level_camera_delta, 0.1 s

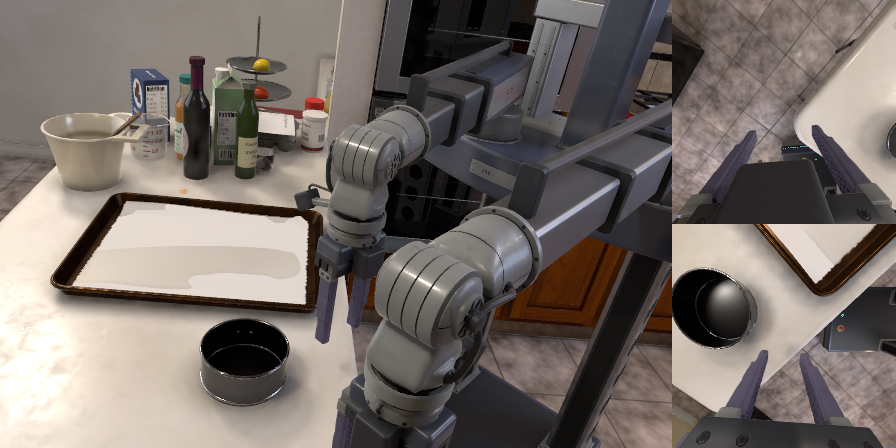R 61 460 588, 0 100 0, 74 0 68, 46. L 94 460 329, 0 100 0, -73 0 68, 80. Camera 531, 6 47 88, 99 -12 0

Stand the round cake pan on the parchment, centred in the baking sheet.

R500500500500500500500 L500500500
